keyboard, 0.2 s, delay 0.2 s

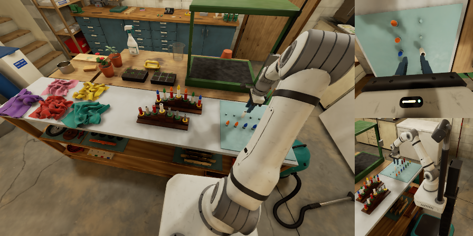R 423 578 530, -1 100 0, 19 1 98, 34. Base. Camera 707, 0 79 62, 100 0 0

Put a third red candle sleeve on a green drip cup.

> d47 f10
